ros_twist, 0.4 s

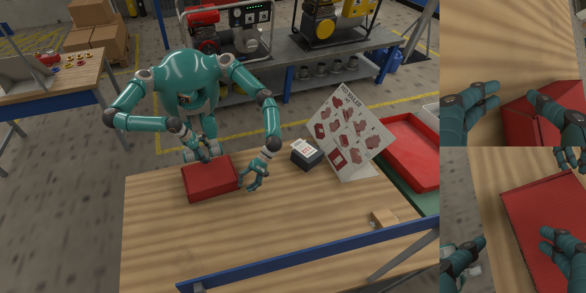R 534 -4 922, 13 51 -85, 96 -28 -2, 72, tips 0 -45 146, 12 44 147, -12 44 147. L 732 120 865, 28 -66 -70, -20 -75 62, 35, tips 0 27 145, 12 -25 146, -12 -25 147. Base. Camera 1319 -78 1812, -67 12 -73, 25 96 -8

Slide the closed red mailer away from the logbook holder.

right_twist: {linear: {x: 0.043, y: -0.149, z: 0.031}, angular: {x: 0.19, y: -0.32, z: 0.17}}
right_gripper: {position: 0.055}
right_thumb: {thumb_x: 0.000, thumb_y: 0.011, thumb_z: -0.001}
right_index: {index_x: 0.000, index_y: -0.016, index_z: 0.000}
right_middle: {middle_x: 0.000, middle_y: -0.017, middle_z: -0.001}
left_twist: {linear: {x: -0.097, y: 0.073, z: 0.019}, angular: {x: 0.24, y: -0.85, z: -0.72}}
left_gripper: {position: 0.048}
left_thumb: {thumb_x: 0.000, thumb_y: 0.000, thumb_z: 0.000}
left_index: {index_x: 0.000, index_y: 0.000, index_z: 0.000}
left_middle: {middle_x: 0.000, middle_y: 0.000, middle_z: 0.000}
cmd_vel: {linear: {x: 0.000, y: 0.000}, angular: {z: 0.000}}
